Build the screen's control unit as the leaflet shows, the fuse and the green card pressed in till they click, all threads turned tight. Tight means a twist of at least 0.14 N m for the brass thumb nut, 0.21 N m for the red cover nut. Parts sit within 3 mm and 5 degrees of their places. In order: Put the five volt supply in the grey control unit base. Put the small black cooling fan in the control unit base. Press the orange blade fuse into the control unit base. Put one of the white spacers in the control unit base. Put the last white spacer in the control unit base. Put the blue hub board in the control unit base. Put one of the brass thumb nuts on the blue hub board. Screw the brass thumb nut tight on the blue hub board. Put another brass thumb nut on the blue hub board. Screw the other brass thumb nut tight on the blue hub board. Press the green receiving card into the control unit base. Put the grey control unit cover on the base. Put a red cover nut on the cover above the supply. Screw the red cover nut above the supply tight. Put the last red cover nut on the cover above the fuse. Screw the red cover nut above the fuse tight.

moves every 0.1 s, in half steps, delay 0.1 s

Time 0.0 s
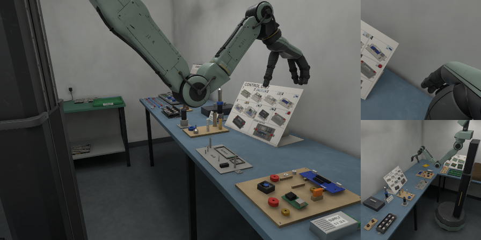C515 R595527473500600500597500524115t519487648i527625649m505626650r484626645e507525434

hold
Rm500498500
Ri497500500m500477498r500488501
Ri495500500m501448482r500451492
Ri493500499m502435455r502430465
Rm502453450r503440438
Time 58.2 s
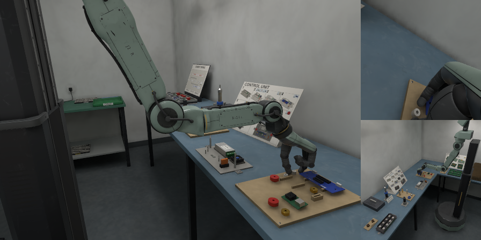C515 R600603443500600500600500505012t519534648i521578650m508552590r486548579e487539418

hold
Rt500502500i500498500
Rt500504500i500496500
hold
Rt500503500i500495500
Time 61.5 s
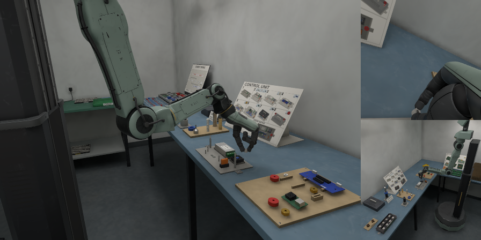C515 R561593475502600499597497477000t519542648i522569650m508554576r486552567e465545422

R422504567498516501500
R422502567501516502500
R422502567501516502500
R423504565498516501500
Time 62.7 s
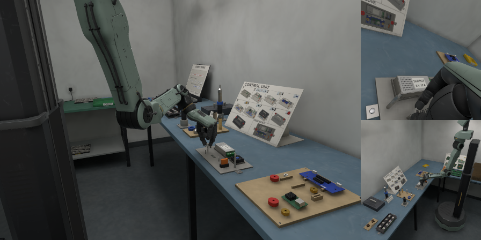C515 R528597503503600498589496455000t520542648i522569650m508554576r486552567e461542436

hold
R500502500501500502500
R502506499
R502510499
R500512500
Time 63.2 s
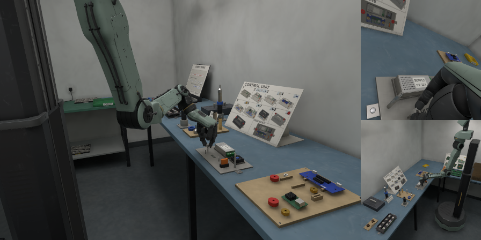C515 R528598503502600498589497455000t520542648i522569650m508554576r486552567e462542436

R498512501
R500510500
R500510500
R499510498
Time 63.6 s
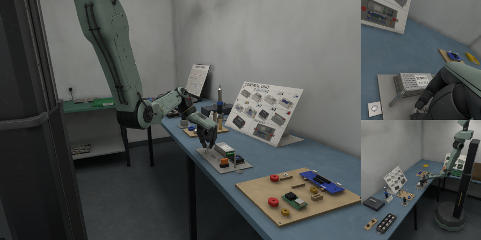C515 R528601503502600498589497455000t520542648i522569650m508554576r486552567e462542436

R500512500
R500512500
R500510500
R500510500
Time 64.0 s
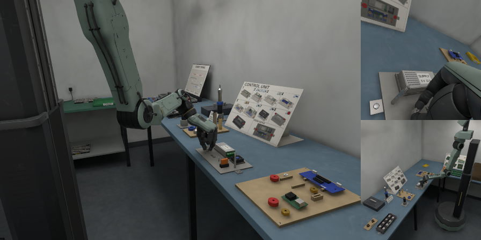C515 R528603503502600498589497455000t520542648i522569650m508554576r486552567e462542436

R500508500
hold
hold
Rt502508498i501492497
Rt500502500i500498500
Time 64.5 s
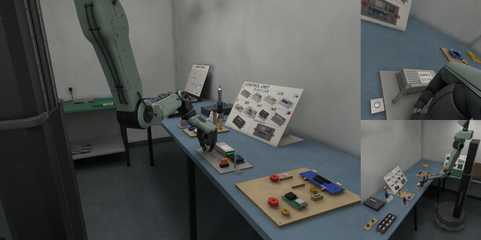C515 R528604503502600498589497455000t520542648i522569650m508554576r486552567e462542436

Rt500499500i500501500
hold
Rt500499500i500501500
Rt500499500i500501500
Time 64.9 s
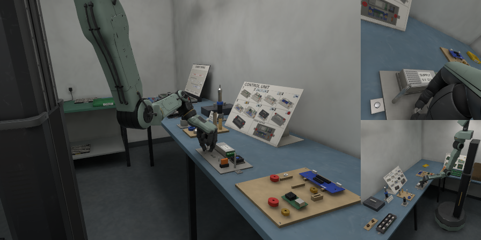C515 R528604503502600498589497455002t520541648i522571651m508554576r486552567e462542436

Rt500496500i499504500
Rt500492500i499508499m500498504r500498504
Rt500491500i499508499m500499504r500497508
Rt500491501m500499509r500497508
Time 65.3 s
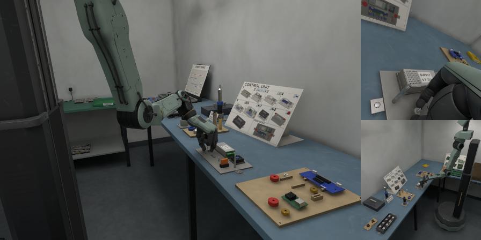C515 R528604503502600498589497455008t520538648i521576650m508553578r486551570e462542436

Rt500493501i500501500m500500506r500499507
Ri500498501m500500503r500499505
R499496498m500500503
R496478495i500498500
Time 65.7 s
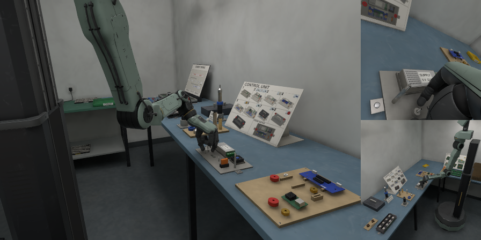C515 R528604503502600498589497455015t520532648i521579650m508553584r486548579e462542436

R496458493t500501500
R493448492t500505500m500500503
R493454492
R497474497
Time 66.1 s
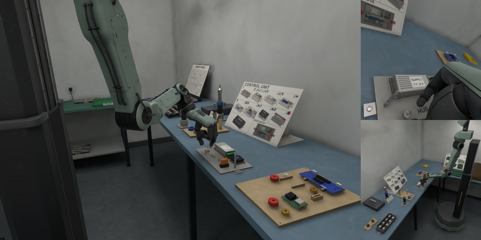C515 R526594501503600498589497455012t520534649i521577650m508552589r486548579e460543434

hold
hold
hold
R518498479t500499500i500502500
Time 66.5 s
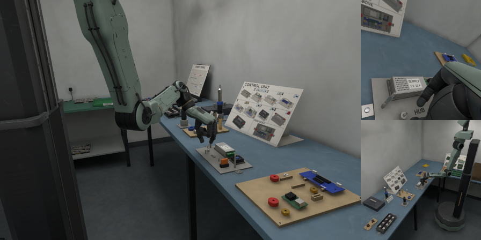C515 R526593501502600498589497455011t520535649i521577650m508552589r486548579e461543434

R538498457
R555498439
R568496426
R573496418500500500500
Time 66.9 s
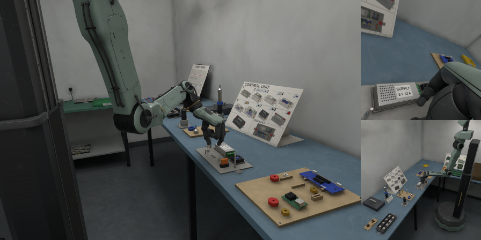C515 R538592489502600498589498455013t520534649i521579650m508553589r486548579e461544428

R574496415500500500500
R574496415
R574496415500500500500
R574496415
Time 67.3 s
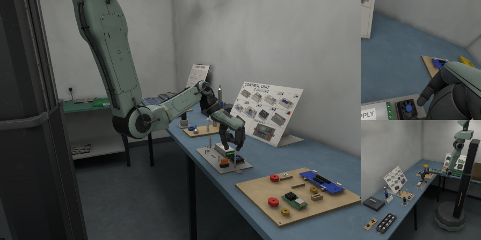C515 R552592473501600499589499455013t520534649i521579650m508553589r486548579e462545423

R576496414
R577496416499502498500
R575496417500502500500
R573496418
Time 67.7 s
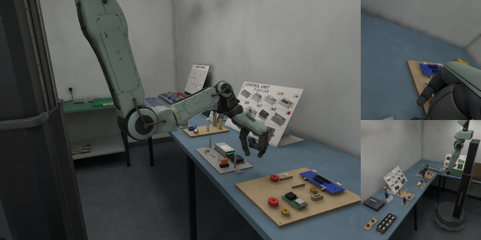C515 R568591454500600499589500455013t520534649i521579650m508553589r486548579e466545420

R569494423
R555496439499500498500
R540498457
R522498478
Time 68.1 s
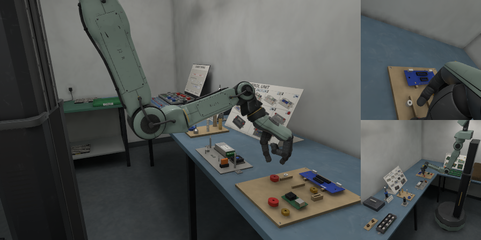C515 R581590439499600500589501455013t520534649i521579650m508553589r486548579e473543418

hold
hold
hold
R503516508
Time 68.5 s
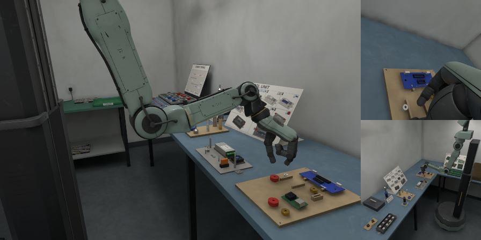C515 R583590437500600499589500455013t520534649i521579650m508553589r486548579e474543418

R507534514502500499500
R506538511
R501532504
R500524500
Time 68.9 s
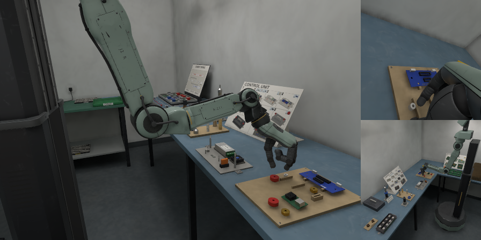C515 R584597439500600500589500455013t520534649i521579650m508553589r486548579e475543419

R500516500
R500510500
R500508500
hold
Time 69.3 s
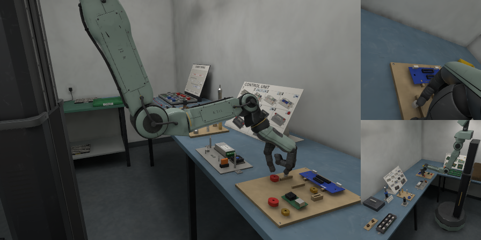C515 R584600439500600500589500455013t520534649i521579650m508553589r486548579e475543419

R498502501
R498502505i499500500
R497502510
R498502511
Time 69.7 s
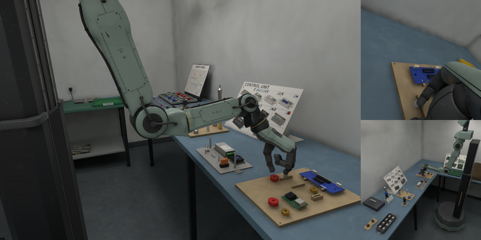C515 R584600440500600500589500455013t520534649i520579650m508553589r486548579e474543419

R496502512
R496502512500500500500
R496502512
hold
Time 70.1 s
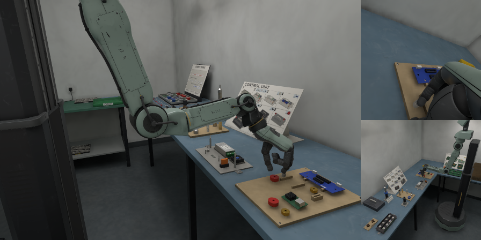C515 R583600443500600500589499455013t520534649i520579650m508553589r486548579e474543420

R499500503
R500492500
R500480500
R502468499
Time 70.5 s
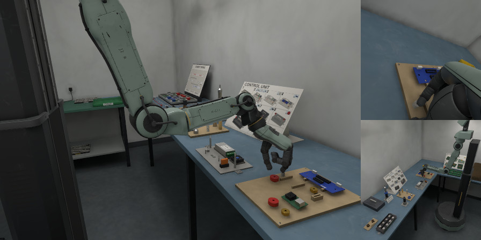C515 R583599443500600500589500455013t520534649i520579650m508553589r486548579e474543420

R500466500
R500478500
hold
hold
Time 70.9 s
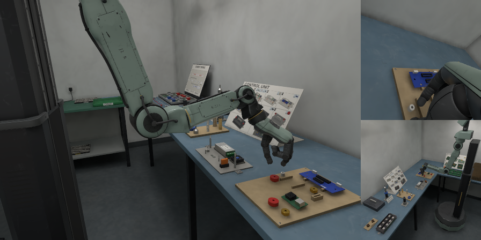C515 R583594443500600500589500455013t520534649i520579650m508553589r486548579e474543420

hold
R505498496500490500500
R510494492500478500500
R513492487500466500500
R516492484500458500500
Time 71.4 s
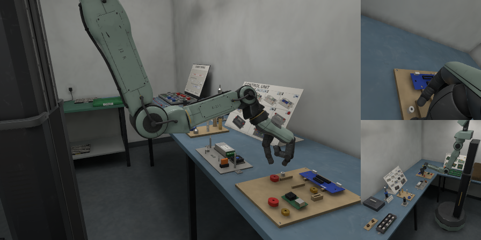C515 R584593442500600500593500462013t520534649i520579650m508553589r486548579e474543419

R518492483500454500500
R516492486500456500500
R513492489502466499500
R508494493502478499500
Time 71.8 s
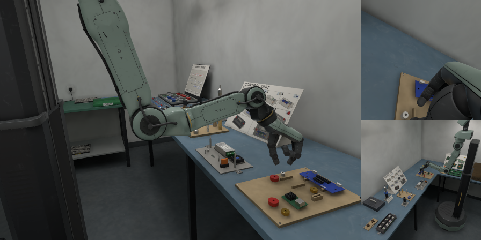C515 R587592439500600499600500494013t520534649i520579650m508553589r486548579e474543415

R503498497500488500500
hold
R500500500
hold
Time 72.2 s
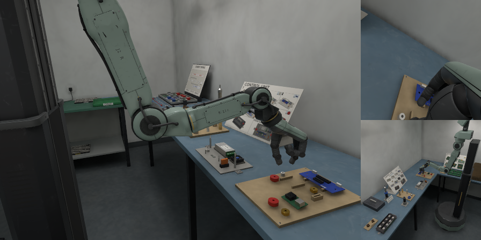C515 R589591438500600500600500505013t520534649i520579650m508553589r486548579e475543414

R500504500
R499518504
R498536507
R499544509
R501542508
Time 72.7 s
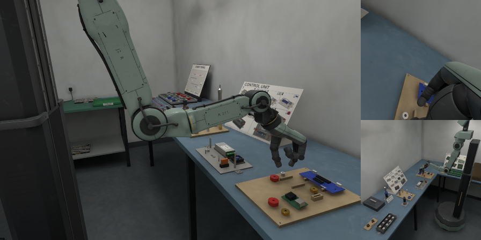C515 R589595439500600500600501505013t520534649i520579650m508553589r486548579e475543415

R500534506501500497500
R499526504
R499516503
hold
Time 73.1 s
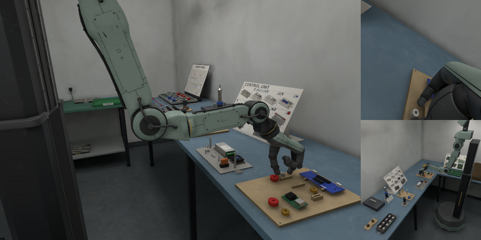C515 R589603441500600500600500505013t520534649i520579650m508553589r486548579e475543415

hold
Rt500502500i500499500
Rt500505500i501495500
hold
Rt500505500i501495500
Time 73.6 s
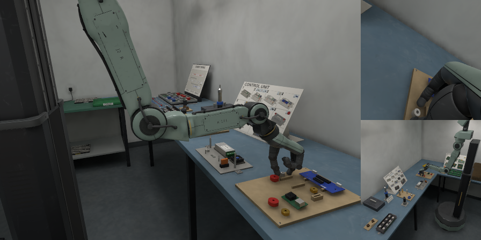C515 R589603441500600500600500505009t520536649i521576650m508552589r486548579e475543415

Rt500505500i500495500
hold
Rt499505500i500495500
Rt500505500i501495500
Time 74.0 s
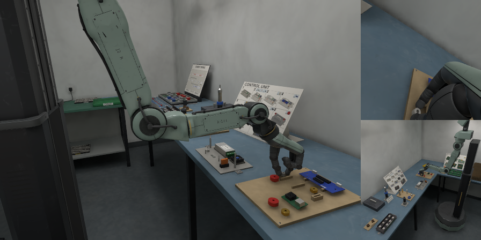C515 R589603441501600500600499505002t520541649i521572650m508552589r486548579e475543415

Rt500503499i501496499
Rt501508497i501492497m500500497r500501498
Rt502512495i502488495m500500496r500500496
Rt502513496
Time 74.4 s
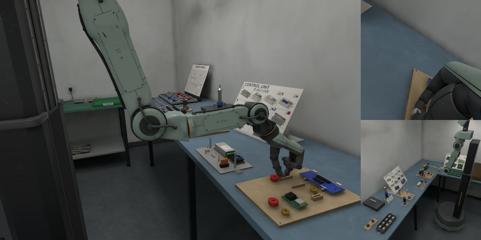C515 R589603441501600500600499505000t519543648i521570650m508553587r486549577e475543415

Ri502487496m500500496r500500497
Rm500500496r500500497
Rm500500496r500500497
Rm500500496r500501497
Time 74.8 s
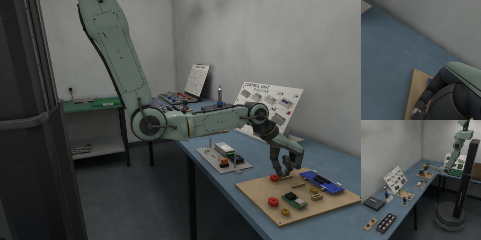C515 R589603441501600500600499505000t520543648i521569650m508553583r486548574e474543415

Rm500500496r500501497
R500498500
R500486500t502513496i502488496m500500497r500501497
R499468503
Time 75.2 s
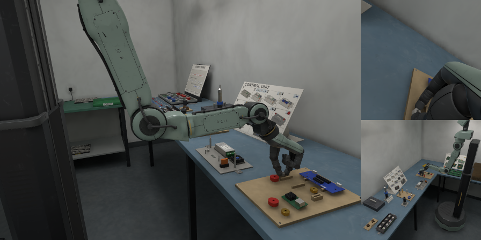C515 R588603441500600500600500505000t520543649i521569650m508553578r486549571e474543415

R493458504m500501498r500501498
R483456512
R457460530m500501499r500501499
R435466546500500500500
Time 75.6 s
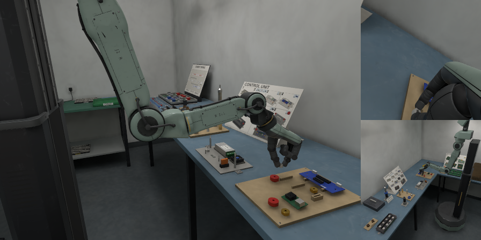C515 R584593444501600500600499505000t520543648i522569650m508554576r486551568e471544415

R421474555499500498500
R416478558
R416480558500500500500
R416482558502500499500
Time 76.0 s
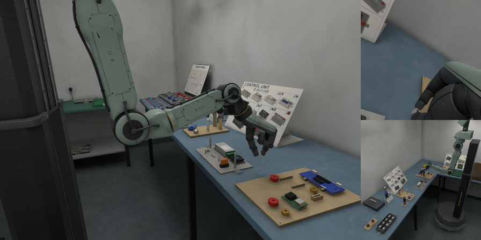C515 R566587456503600500600497505000t520543648i522569650m508554576r486551568e458546413

R417484560502500499500
R415488561
R415494561500500500500
R416506558
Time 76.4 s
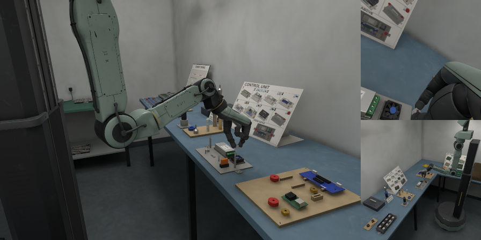C515 R548585469504600500600496505000t520543648i522569650m508554576r486551568e450546410

R430530549502498499500
R447552537
R471554521
R492546507
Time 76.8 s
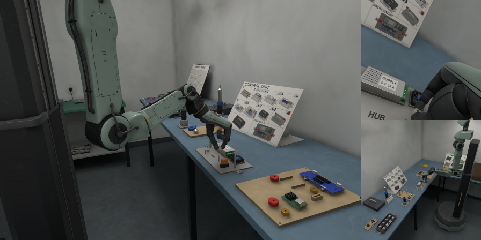C515 R536592477505600500600495505000t520543648i522569650m508554576r486551568e447546407

R500526500
R499508498
R500500500500500500500
hold
